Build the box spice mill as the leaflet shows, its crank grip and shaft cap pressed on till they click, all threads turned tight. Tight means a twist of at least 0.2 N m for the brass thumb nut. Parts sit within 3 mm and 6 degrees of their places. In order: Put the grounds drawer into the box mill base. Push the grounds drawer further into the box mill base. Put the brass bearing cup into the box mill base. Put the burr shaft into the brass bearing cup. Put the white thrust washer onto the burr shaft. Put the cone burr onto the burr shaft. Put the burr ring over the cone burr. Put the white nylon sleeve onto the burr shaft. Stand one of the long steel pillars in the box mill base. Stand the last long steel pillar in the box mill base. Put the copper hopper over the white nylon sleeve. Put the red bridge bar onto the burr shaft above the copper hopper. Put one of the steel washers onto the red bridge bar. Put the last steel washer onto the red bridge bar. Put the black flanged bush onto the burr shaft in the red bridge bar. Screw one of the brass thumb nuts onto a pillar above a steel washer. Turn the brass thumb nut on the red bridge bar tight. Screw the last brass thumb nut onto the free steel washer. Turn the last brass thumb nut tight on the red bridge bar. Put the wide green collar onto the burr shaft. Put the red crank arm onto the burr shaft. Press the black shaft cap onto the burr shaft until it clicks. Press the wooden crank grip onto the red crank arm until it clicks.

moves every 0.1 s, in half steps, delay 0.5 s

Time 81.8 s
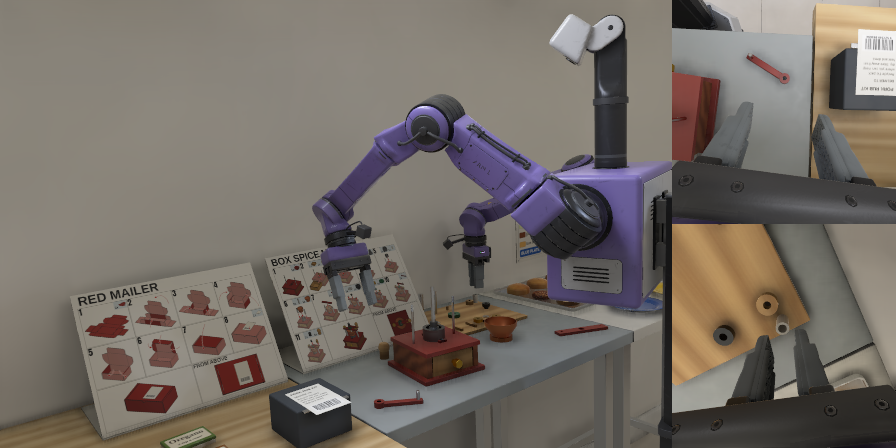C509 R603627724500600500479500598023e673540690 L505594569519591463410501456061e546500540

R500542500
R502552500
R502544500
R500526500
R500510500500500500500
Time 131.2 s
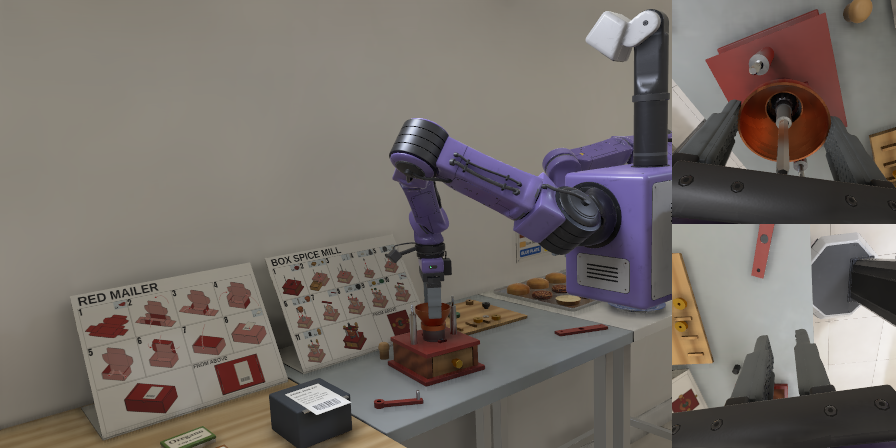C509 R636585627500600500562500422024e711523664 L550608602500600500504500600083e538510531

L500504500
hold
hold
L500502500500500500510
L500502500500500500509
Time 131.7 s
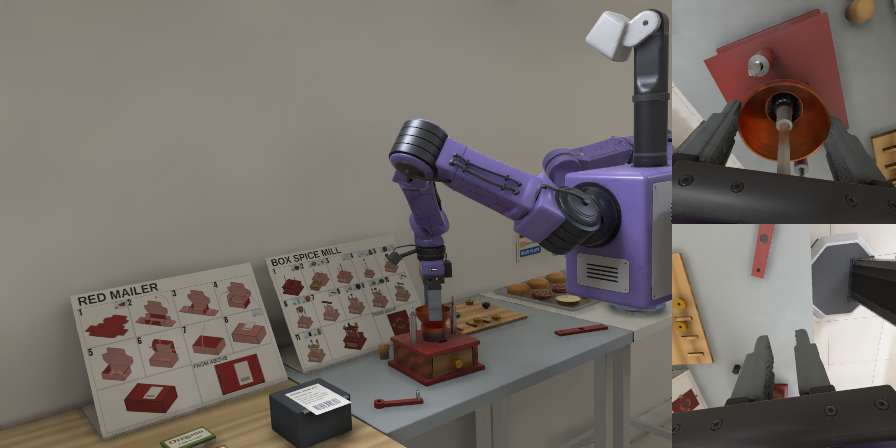C509 R636585627500600500562500422024e711523664 L550610601500600500504500600083e537510531

hold
hold
Le494508494
Le486524486
Le478542478
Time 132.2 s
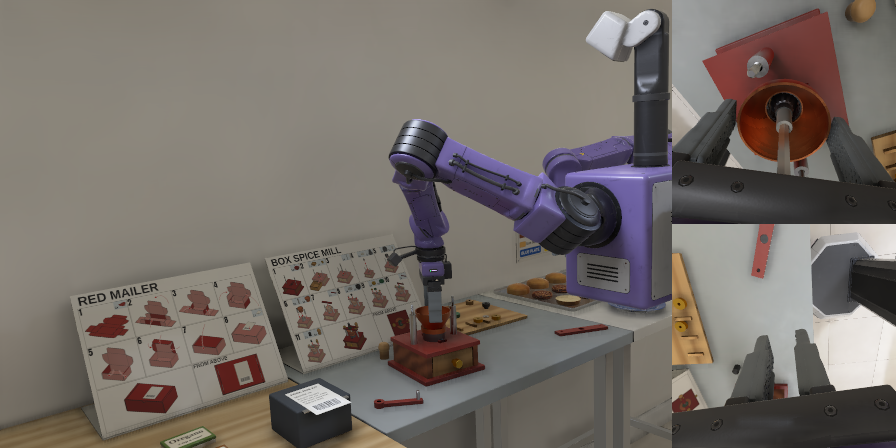C509 R636585627500600500562500422024e711523664 L550610602500600500504500600093e537511532

L500500500e476550476
R502494500 L500494500e478548476
R516470498 L500464500e490522474
R534440493 L506434502e504494478
R548414491 L538436515500498500500e512470508
R556400489 L577462531500496500500e519460548
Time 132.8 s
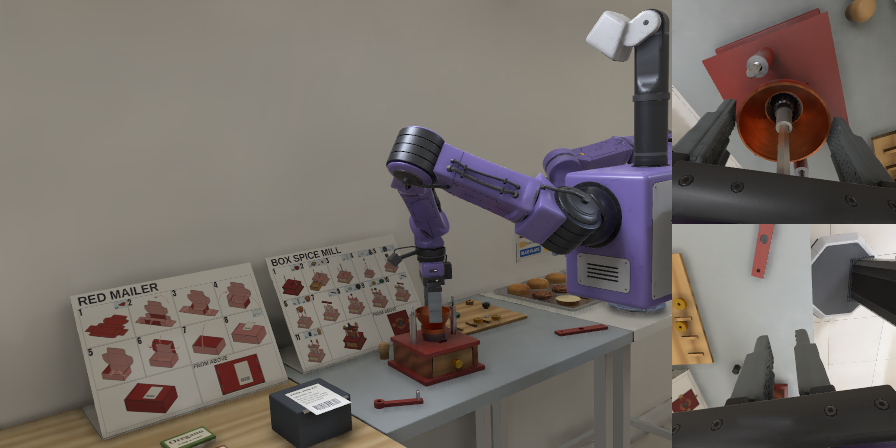C509 R636585627500600500562500422024e711523664 L550610602500600500504500600092e535515530

R558396489 L601496544500496500500e523460584
R558396491 L605518550500494500500e528470598
R556396491 L605532550500494500500e532480605
R556396489 L607536548500492498500e538488607
R554402487 L607536548502492498500e544492605
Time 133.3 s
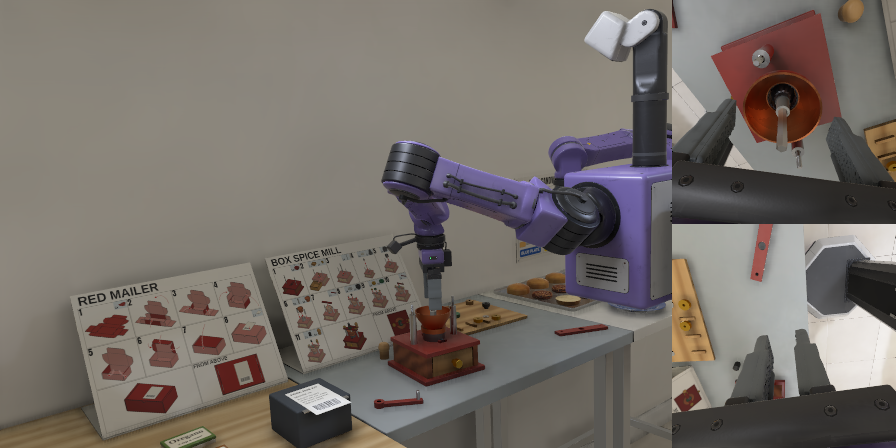C509 R641576627500600500562500422024e717520662 L552602602500600500504500600092e534518526

R548414489 L609534548502492498500e552498605
R532444493 L609534548502492500500e558504601
L609536548500492498500
L607536550502490498500
L607534550502490498500
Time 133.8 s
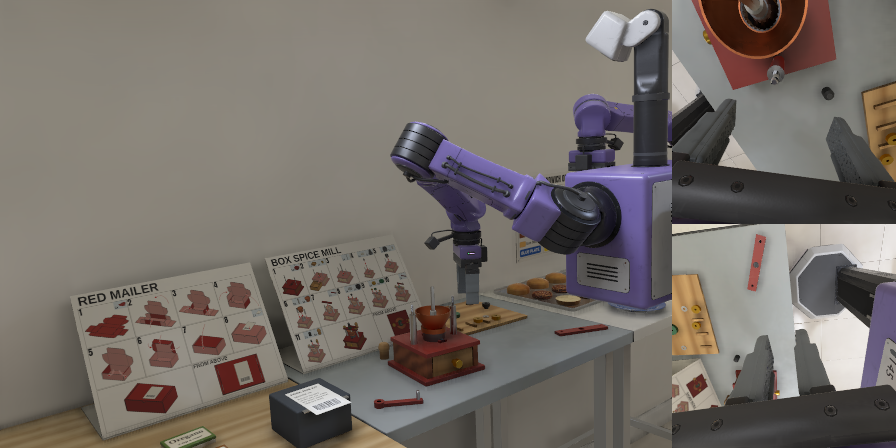C509 R654552624499600500562501422024e730514655 L576605613499600499499501600092e540511548

L607534548502490500500e579524583
R500498498 L609534548502492500500e579532575
L609536550502492498500e581538569
L609536550502492498500e579548563
L607536550502492498500e581556557
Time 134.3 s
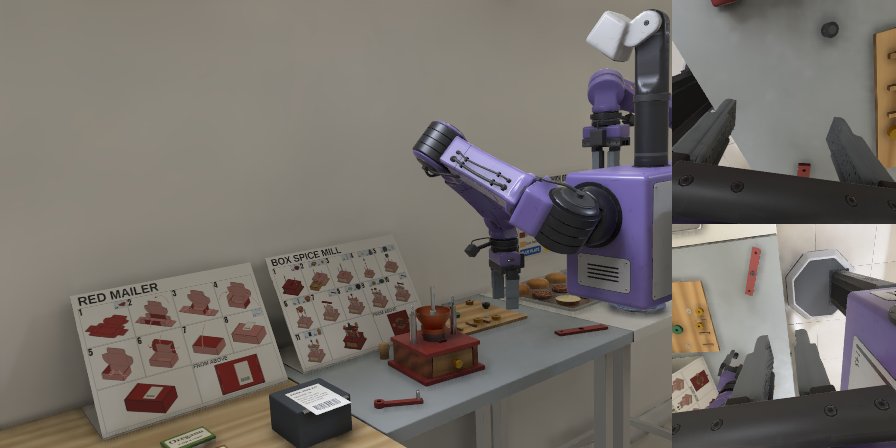C509 R661540623500600500562500422024e735512651 L601613624500600499492501600092e555512571

L607536548502492500500e587556548
R500500500 L607536548502492500500e585564540
L605536548502494500500e575584535
L593544544502494498500e558604527
Re498500500 L575550535e538626515
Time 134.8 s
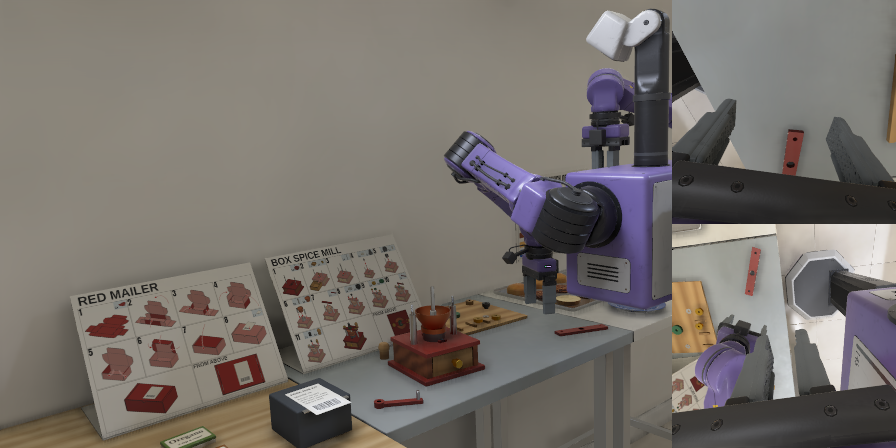C509 R660540623500600500562500422024e734512651 L626621635500600499485501599092e574519589

L542538521e516602506
L516520510
hold
L498500500502498500500
L500500500
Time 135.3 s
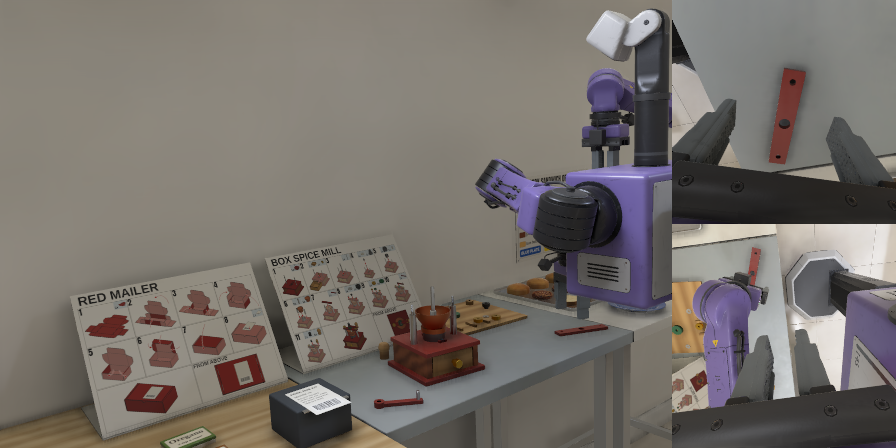C509 R661540623500600500562500422024e734512651 L650629646500600499480501598092e592537598

hold
L500500502500500500460
L500500500500500500460
L500500500500500500465
hold
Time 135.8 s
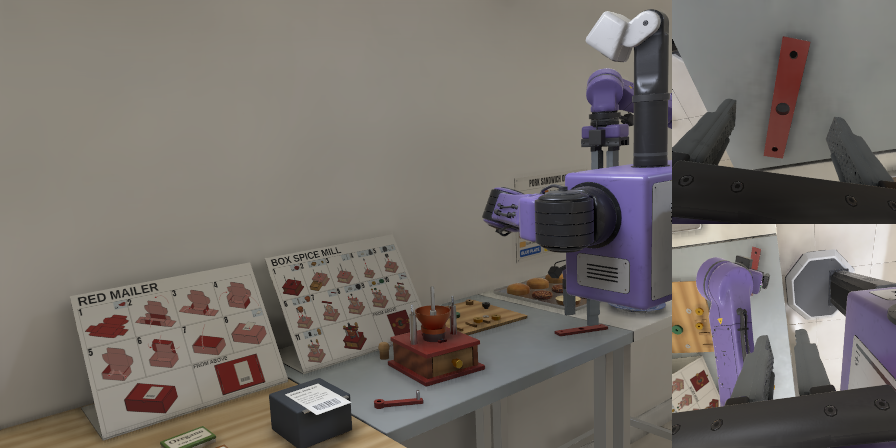C509 R660540623500600500562500422024e734512651 L655634648500600500478500598092e594550599

hold
Le490520496
Le482546492
Le480564488
Le488566488
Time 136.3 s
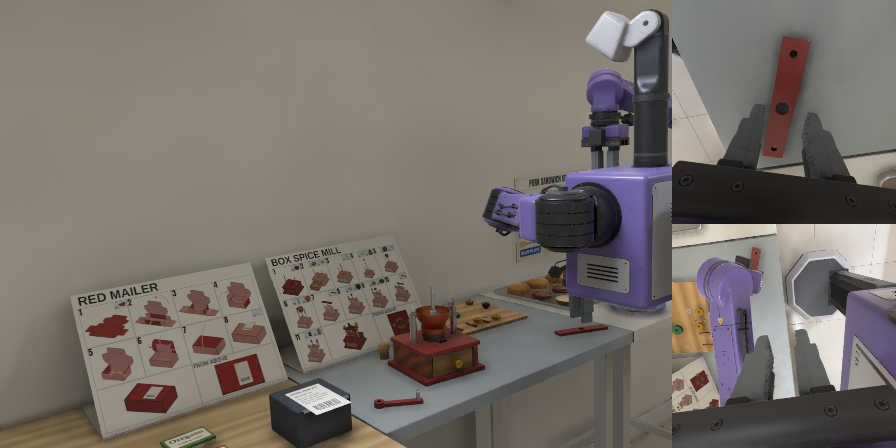C509 R660540623500600500562500422024e734512651 L655634649500600500478500598039e594550599

L500504500e494564486
L500520498e500552488
L502536496e506538490
L502540498e510524494
L502534498e510518496
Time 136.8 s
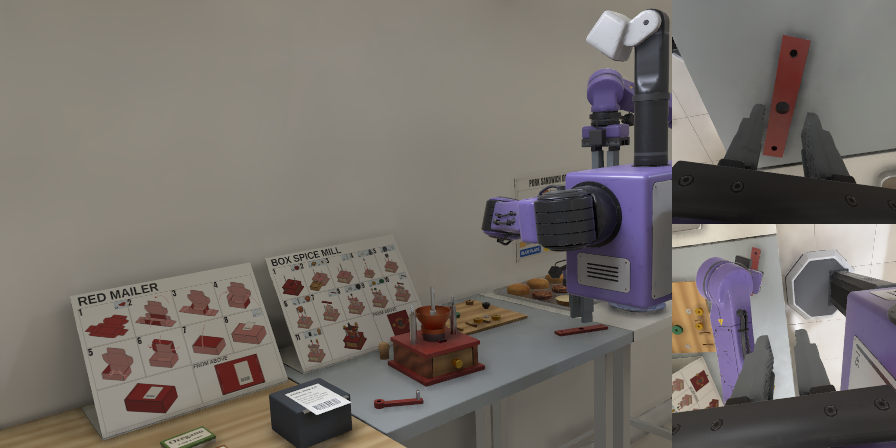C509 R660540623500600500562500422024e734512651 L655634649500600500478500598039e592557598

L500522500
hold
hold
hold
L500498500502500500462
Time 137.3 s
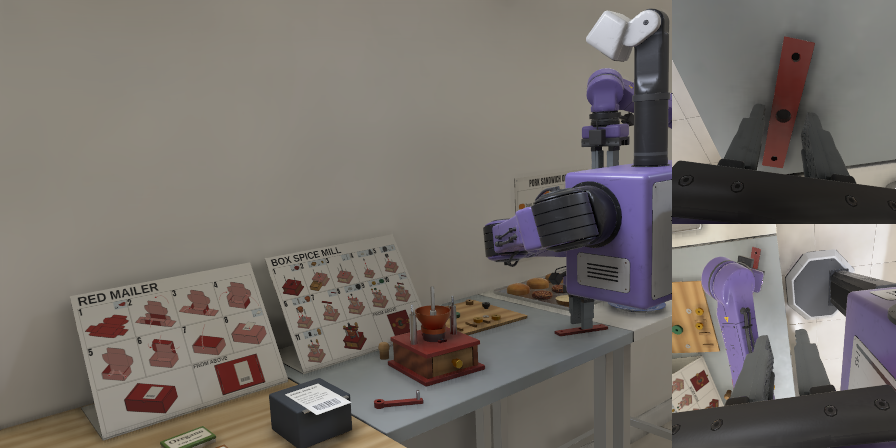C509 R660540623500600500562500422024e734512651 L656639648500600500478500598039e592568596

hold
hold
L500500498
L498494498
L494466496
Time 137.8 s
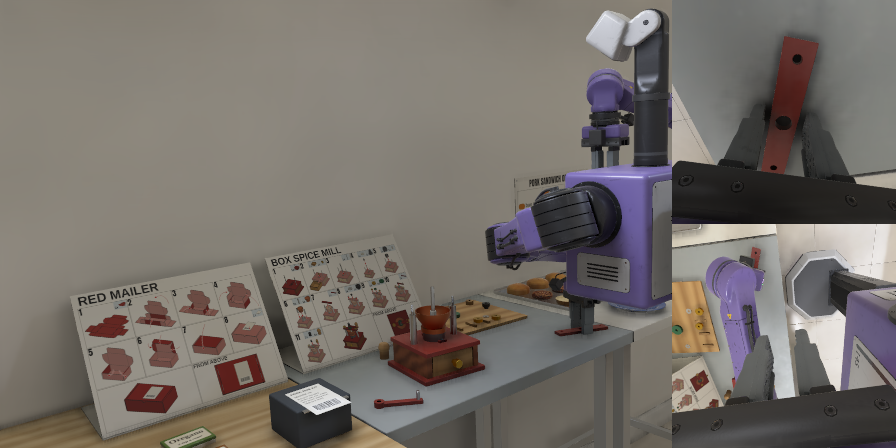C509 R660540623500600500562500422024e734512651 L656642648500600500478500598039e593569595

L482434494
L456418485498498500500e438458499
L426420473498496500500e412460490
L405432466498494500500e396464476
L395440462498494500500e391462466
L393444460498492502500e399464460
